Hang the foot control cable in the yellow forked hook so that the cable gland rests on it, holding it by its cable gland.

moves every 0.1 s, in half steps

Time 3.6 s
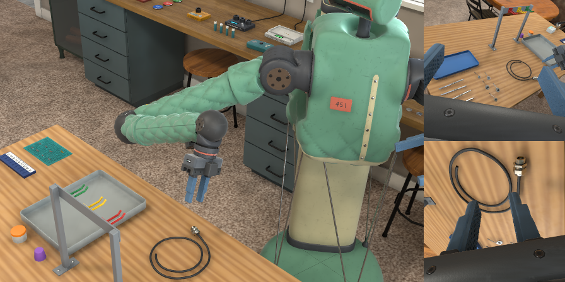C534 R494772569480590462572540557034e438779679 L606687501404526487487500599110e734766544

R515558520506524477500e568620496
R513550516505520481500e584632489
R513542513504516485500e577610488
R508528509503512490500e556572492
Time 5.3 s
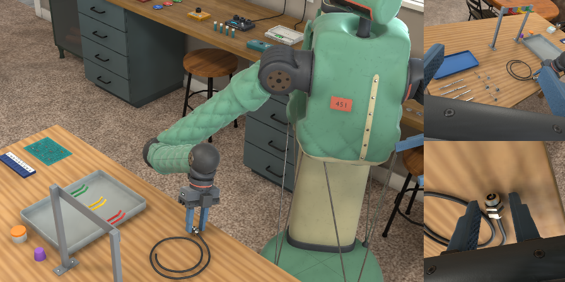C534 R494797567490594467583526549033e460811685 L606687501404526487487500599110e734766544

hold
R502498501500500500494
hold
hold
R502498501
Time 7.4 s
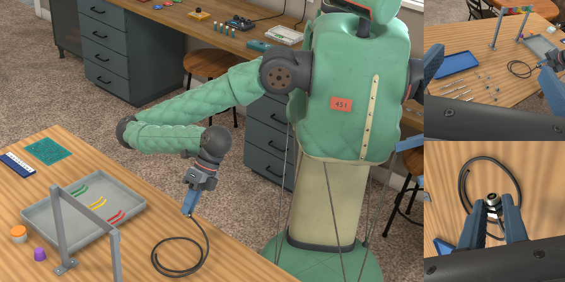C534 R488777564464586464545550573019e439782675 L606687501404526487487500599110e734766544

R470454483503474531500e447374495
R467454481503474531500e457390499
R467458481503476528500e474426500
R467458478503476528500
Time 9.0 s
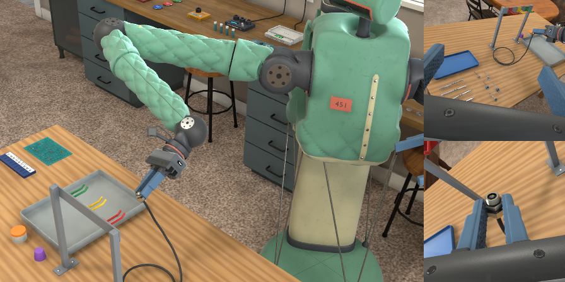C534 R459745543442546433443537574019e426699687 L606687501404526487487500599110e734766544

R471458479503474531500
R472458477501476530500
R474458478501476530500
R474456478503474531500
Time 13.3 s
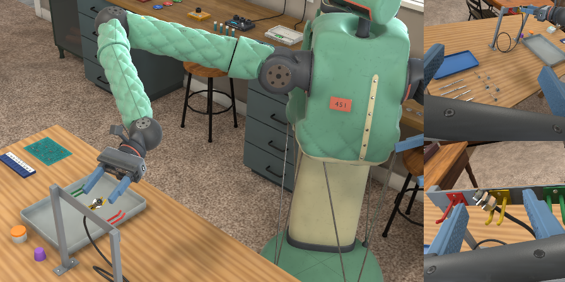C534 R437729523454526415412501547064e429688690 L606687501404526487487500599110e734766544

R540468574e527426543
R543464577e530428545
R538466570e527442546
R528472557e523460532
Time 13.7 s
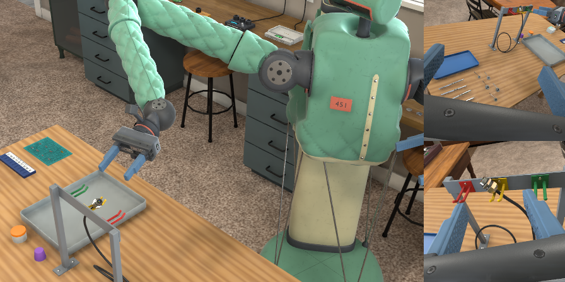C534 R445722538454525415412501547064e436671701 L607687501404526487487500599110e734766544

R519480539e509492523
R512488520e498510509
Re492516494
hold
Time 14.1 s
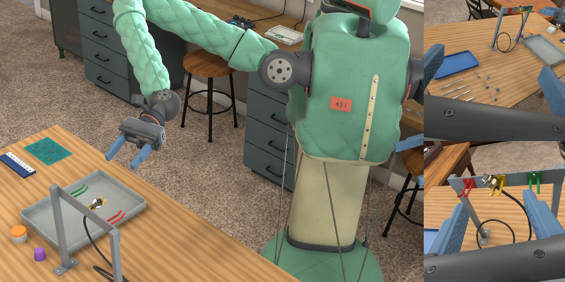C534 R448720543454526415412501547064e438669706 L606687501404526487487500599110e734766544

hold
hold
hold
hold
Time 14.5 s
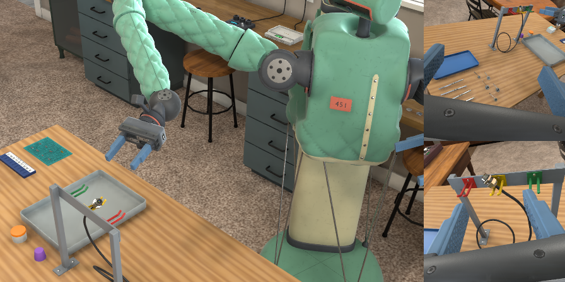C534 R448720543454526415412501547064e438669706 L606687501404526487487500599110e734766544

hold
hold
hold
hold
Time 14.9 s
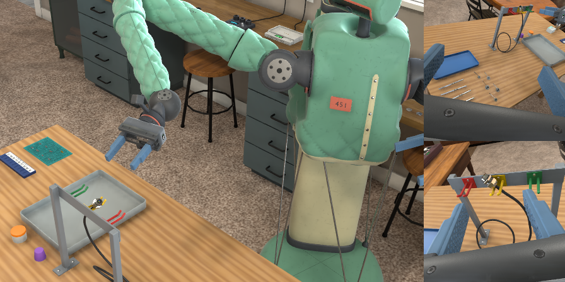C534 R448720543454526415412501547064e438669706 L606687501404526487487500599110e734766544

done
